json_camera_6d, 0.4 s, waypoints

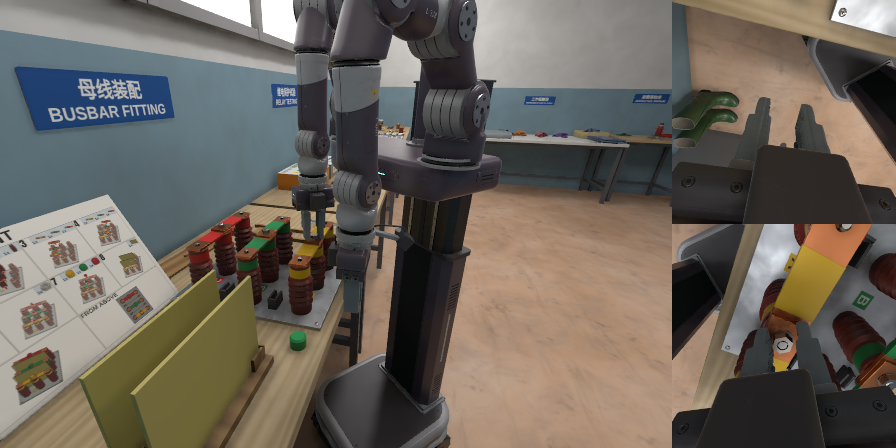R -57 24 795, -2 93 37, -93 12 -35, 25. L 33 147 602, -1 92 39, 21 -37 90, 27. Base. Camera 1351, 1 -92 -39
{"right": {"position": [-0.057, 0.024, 0.795], "rotation": [0.366, 0.350, -0.862, -0.930, 0.121, -0.346], "gripper": 0.025}, "left": {"position": [0.033, 0.147, 0.602], "rotation": [-0.977, -0.092, 0.195, 0.215, -0.374, 0.902], "gripper": 0.027}, "base": [0.000, 0.000, 0.000]}

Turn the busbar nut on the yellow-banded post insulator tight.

{"right": {"position": [-0.056, 0.024, 0.795], "rotation": [0.968, 0.103, -0.229, -0.250, 0.353, -0.902], "gripper": 0.025}, "left": {"position": [0.033, 0.147, 0.601], "rotation": [-0.977, -0.092, 0.195, 0.215, -0.373, 0.902], "gripper": 0.027}, "base": [0.000, 0.000, 0.000]}
